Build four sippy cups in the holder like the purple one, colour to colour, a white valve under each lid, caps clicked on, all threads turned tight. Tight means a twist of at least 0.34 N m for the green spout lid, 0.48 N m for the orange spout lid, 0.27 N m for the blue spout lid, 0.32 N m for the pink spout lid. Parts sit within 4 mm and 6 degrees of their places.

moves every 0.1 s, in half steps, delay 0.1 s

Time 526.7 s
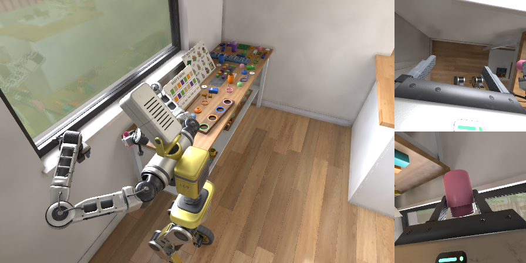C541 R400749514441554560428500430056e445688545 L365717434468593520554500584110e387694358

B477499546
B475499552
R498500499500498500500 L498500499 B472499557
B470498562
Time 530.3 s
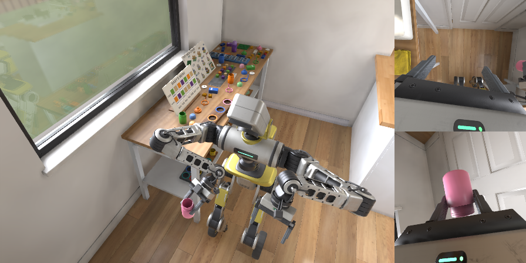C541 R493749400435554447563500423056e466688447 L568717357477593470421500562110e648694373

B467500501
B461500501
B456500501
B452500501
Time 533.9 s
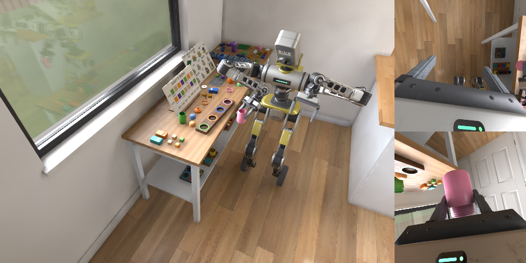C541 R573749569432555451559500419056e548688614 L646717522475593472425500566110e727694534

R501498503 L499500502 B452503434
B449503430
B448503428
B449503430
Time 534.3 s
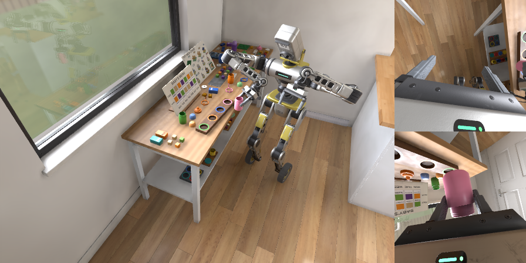C541 R573749611422554468538500407056e561688663 L634717548469593478442500581110e714694541

B452504434
L501500498 B458503442
B466502452
B474501464
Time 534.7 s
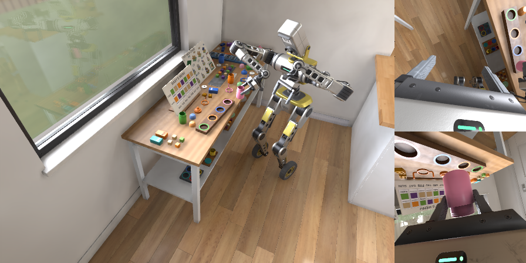C541 R581749643417554483520500402056e579688696 L629717570466593484458500591110e707694548

L499502497 B484500477
R499500497 B494500491
R499502494 L499502497
hold
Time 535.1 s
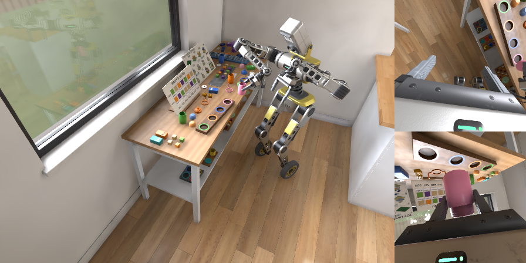C541 R583749649417554486516500401056e584688703 L628717575465593485462500592110e705694550

hold
R501498503 L502498501
hold
hold
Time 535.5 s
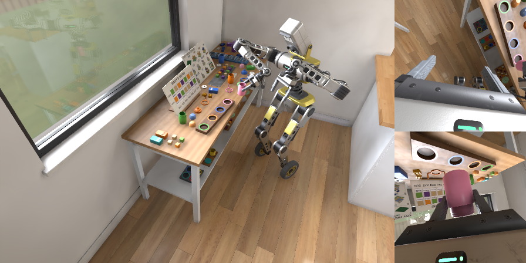C541 R583749649417554486516500401056e583688702 L628717575465593486461500592110e706694550

R490510512500508500500e503494499
R476522527500518500500e504490498
R463532540500528500500e498506503
R454542549500534500500e489526510
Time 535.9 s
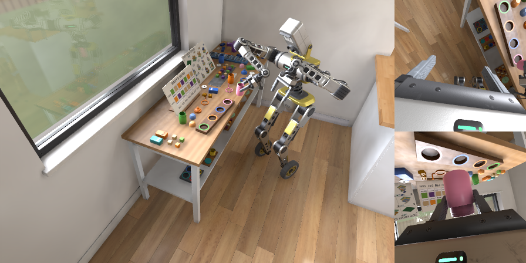C541 R580752653416554494507500400056e584687702 L629717575465593486462500592110e706694550

R452552553500536500500
R452554553500536500500
R457554549500534500500
R463550543500530500500
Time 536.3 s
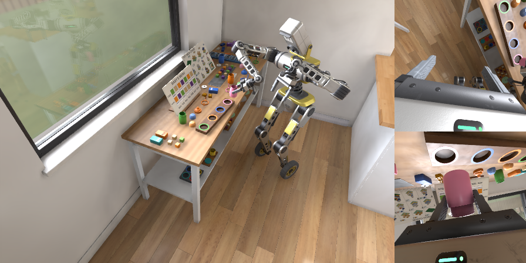C541 R569764664418554517480500402056e581694705 L629717575465593486461500592110e706694550

R472538532500522500500
R483526520500514500500
R492512509500508500500
hold
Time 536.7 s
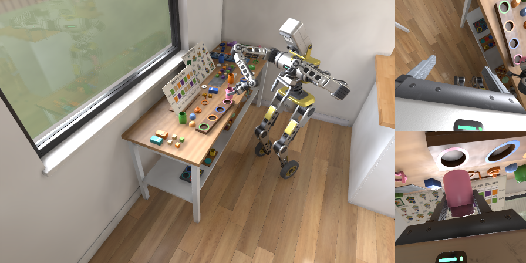C541 R564771670421554530465500406056e579701707 L629717575465593486462500592110e706694550

hold
hold
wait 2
R494518501
R489534502
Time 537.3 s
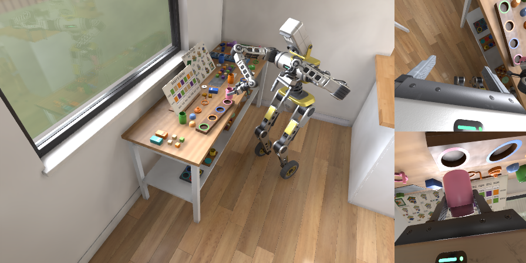C541 R563773671421554530464500407056e579702706 L629717575465593486461500592110e706694550

R490540501
R493538500
R496536500
R497532501
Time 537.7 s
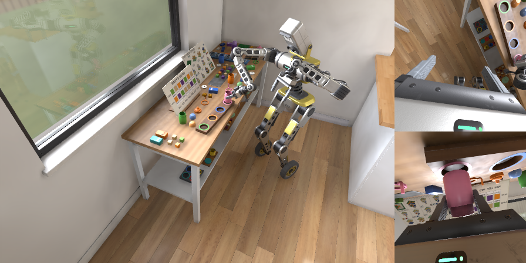C541 R561781671421554530464500407056e578707705 L629717575465593486461500592110e706694550

R500526500
R503520499
hold
R500504500499500497517
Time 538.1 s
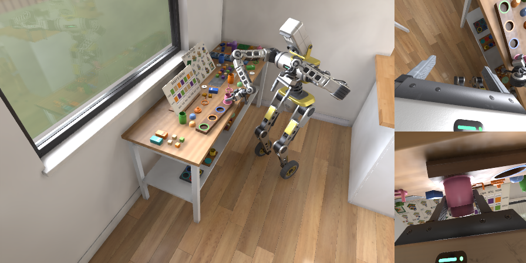C541 R561786671421554530464500407056e578710704 L629717575465593486462500592110e706694550

hold
R501498498500500500500
Re502494494
R500500500
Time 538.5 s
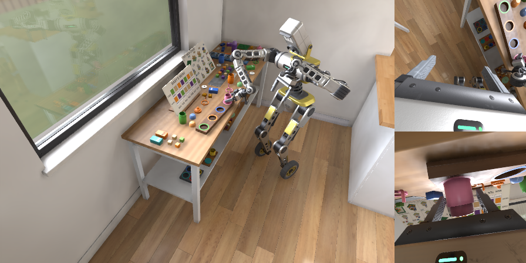C541 R561786671422554530464500407073e578710704 L629717575465593486461500592110e706694550

hold
hold
R518488495
R537474486
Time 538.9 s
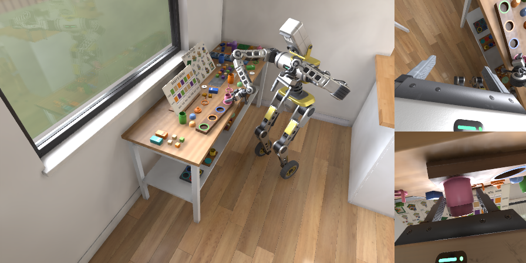C541 R563785670422554530464501407073e579709703 L628717575465593486461500592110e706694550

R554458478496502500500
R560446476491508499500e507474474
R540440485481522497500e509454486
R518440495469534492500e509440513
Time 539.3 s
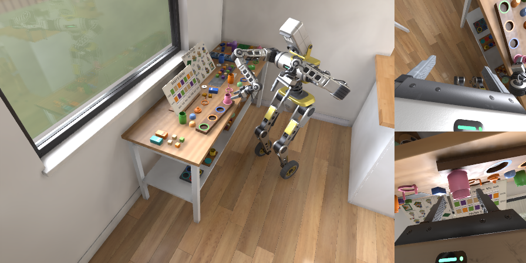C541 R574774666425558532457493410073e580703698 L629717574465593486462500592110e706694550

R503442499463540491500e506442535
R497444501462540493500e503458547
R494444501462540493500e506458551
R494446501462540493500e511454550
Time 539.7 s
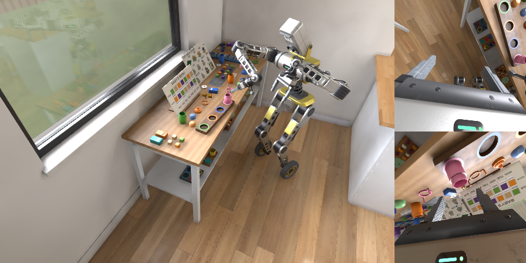C541 R574761666439572534432474432073e581692708 L629717575465593486462500592110e706694550

R496446500462540493500e511464550
R496446500464540494500e506484551
R494444498464540494500e506488551
R494446498462540493500
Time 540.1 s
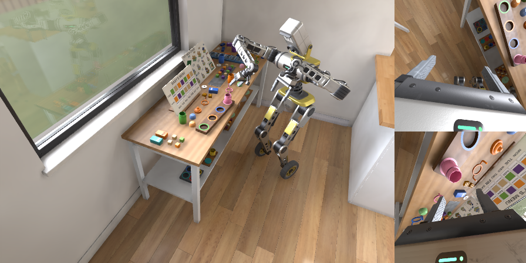C541 R573750666451582529415464461073e583687716 L629717575465593486462500592110e706694550

R495448497464538494500
R495452497468534494500
R495462497475526494500
R497474498483518496500
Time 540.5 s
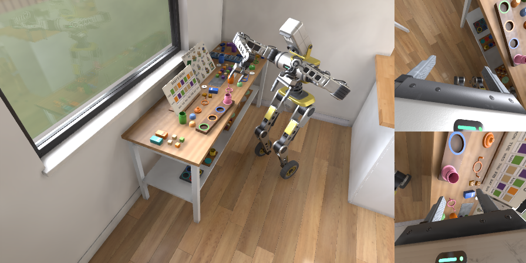C541 R572739665462591518407462496073e584685726 L629717575465593486462500592110e706694550

R498488499491510499500
hold
R500500500
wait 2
B491500500
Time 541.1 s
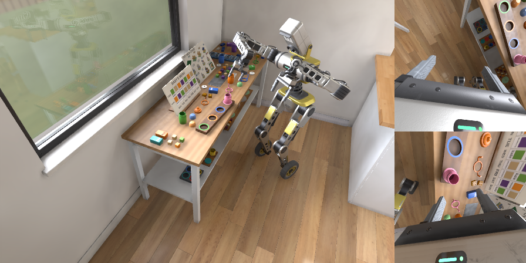C541 R572737665464592515407463504073e585685729 L629717575465593486461500592110e706694550

B476500500
B461500500
B454500500
B455500500
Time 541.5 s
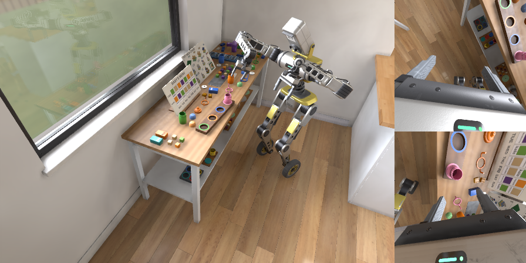C541 R582737672464592515407463504073e597685737 L639717581465593486462500592110e718694558

B466500500
B482500500
B496500494
B502500480
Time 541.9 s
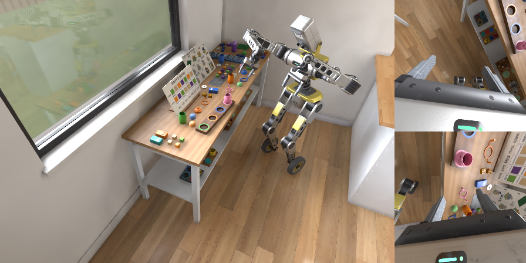C541 R593736679464592515407463504073e606685742 L650717588465592485462500592110e726694563

L497502501 B502500462
R501500503 B501500448
R501500503 L498498503 B500500443
R499500502 L497500501 B499500447
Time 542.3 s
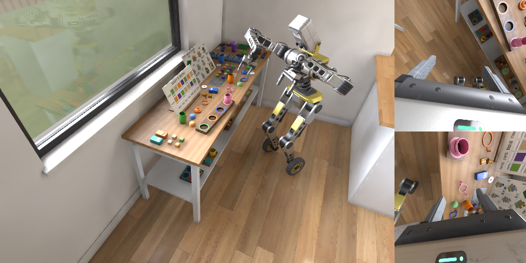C541 R592737691466592519408463513073e611685753 L639717595464593489471500596110e713694562

B499500458
L503500499 B500500475
R499500497 B503500492
R500500496 L502500497 B513500501
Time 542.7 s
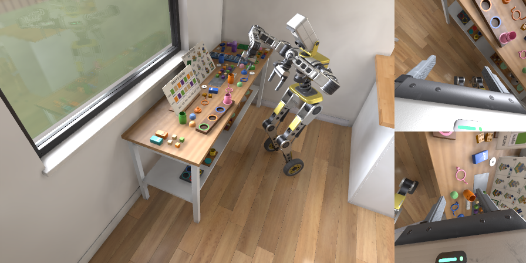C541 R593737707469592523410463525073e621685766 L627717606463593494484500599110e696694563

B528500501
B542500499
R494504498 B551500498
B555500497
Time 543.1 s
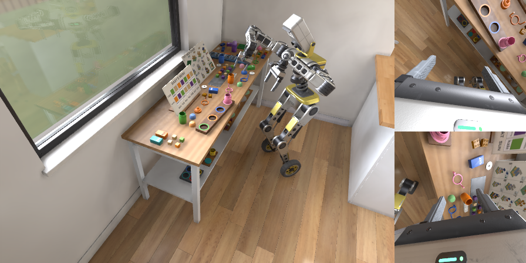C541 R583736703469592523410463525073e610685762 L617717602462592494484500599110e686694559

B554500497
B548500498
L500500500 B537500499
B523500499
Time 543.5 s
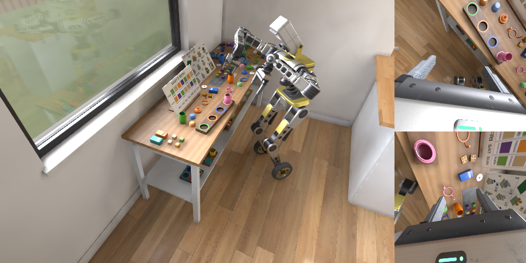C541 R560737696469592523410464526073e589685754 L594717594463593494485500599110e663694552

hold
hold
hold
hold
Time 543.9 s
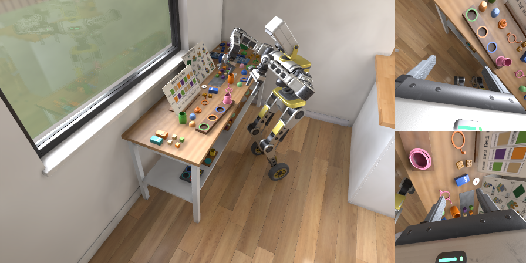C541 R555737694469592523411464526073e583685753 L588717593463593494485500599110e657694550

hold
hold
R500500504500502500509
R494502525498508503500
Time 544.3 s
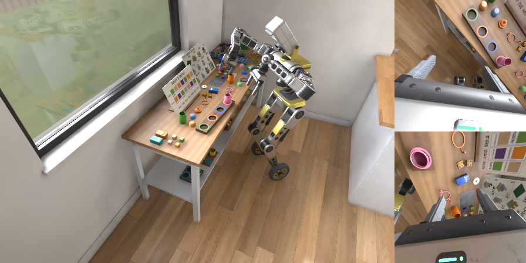C541 R555737694469592523411463526073e584685753 L589717593463593494485500599110e658694550

R489504550496516507500
R487506577494524510500
R484508596492530512500
R485508606491534514500
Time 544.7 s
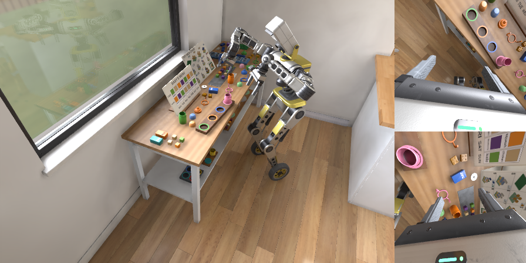C541 R553737705467591524416460537082e587689762 L589717593463593495485500599110e657694550

R484508608492536516500e554538575
R486510607492538516500e557540567
R489512607493538515500
R491514608492538516500
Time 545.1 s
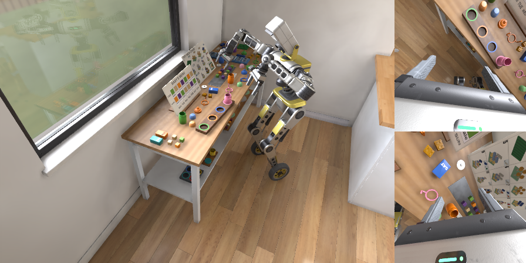C541 R550739728464589527434455561082e599698779 L589717593463593495485500599110e657694550

R493514607490538515500
R496514607490538515500
R498516608492540516500
R500518609492540516500
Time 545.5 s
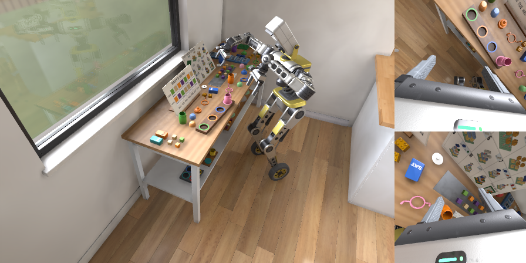C541 R548743752462587531461454580082e613710790 L589717593463593495485500599110e657694550

R501518607491540518500
R503520606491540518500e560548514
R506522606489542517500e551546509
R510524604489542517500e549542505
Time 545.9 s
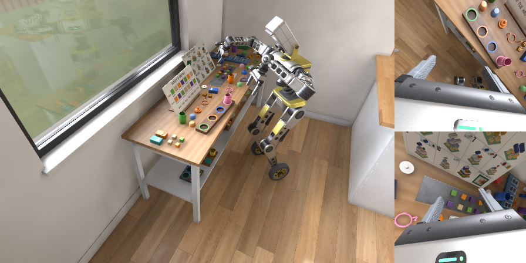C541 R549747779462584538498458591082e630723795 L589717593463593494485500599110e658694550

R513524606492540516500e544536502
R515524604491540518500e540530500
R517526603491542518500e539528499
R520526603491542518500e531528496
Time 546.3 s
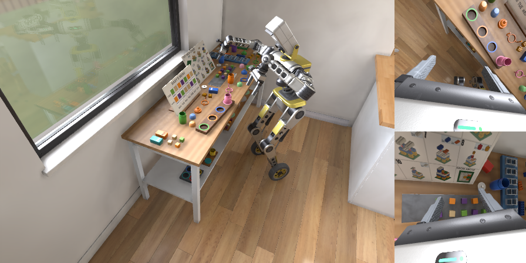C541 R551752800464583542527466590082e637729796 L589717593463593495485500599110e657694550

R523528602489542517500e527524496
R527530600489542517500e522522495
R529530599492542516500e518520495
R530534598492540516500e515518495
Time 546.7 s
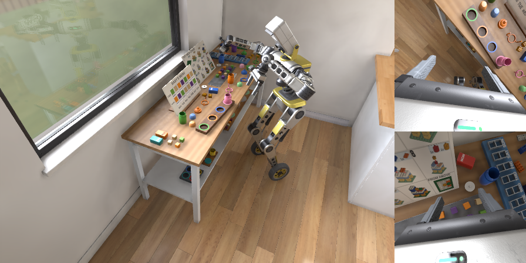C541 R556759823467582547559479578082e643735795 L589717593463593494485500599110e657694550

R532534596491540518500e510516495
R535532594491538518500e505514496
R535532586493536515500e500512496
R528526565494528510500
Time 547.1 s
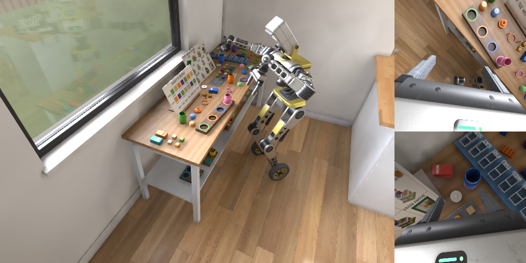C541 R565767847473582550584495554082e645739793 L589717593463593494485500599110e657694550

R518518542496518507500
R508506521500510504500
R503502507
hold
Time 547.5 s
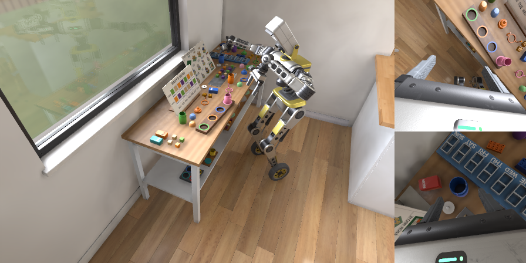C541 R568771855475582552590500544082e645739793 L589717593463593494485500599110e657694550

hold
hold
R490518508
R482540517
R481554526
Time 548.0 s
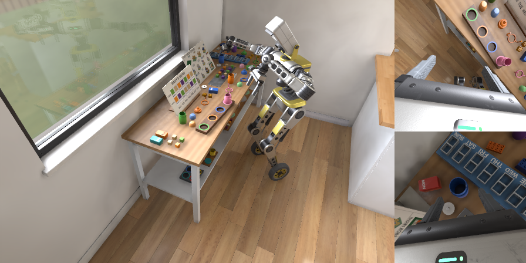C541 R567772855475582552590500544082e644739793 L589717593463593494485500599110e657694550

R481554530499500502500
R486544526
R488530519
R494516510
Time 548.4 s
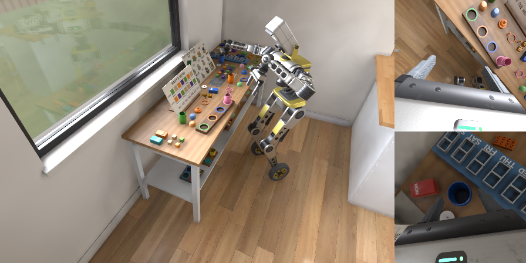C541 R564783861475582551590500543082e638738793 L589717593463593494485500599110e657694550

hold
hold
R501500498500500500460
R501500498500500500460
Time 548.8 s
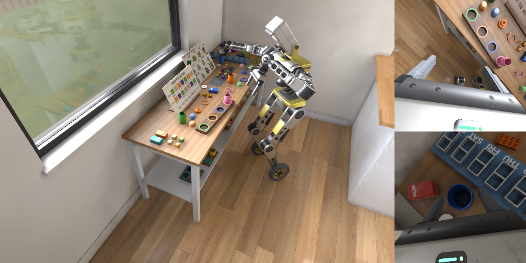C541 R563785863475582551590500544082e636737793 L589717593463593494485500599110e657694550

R500500500500500500460
R500500500500500500490
R500500500500500500490
R500500500500500500490
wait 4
R500474500e500500500
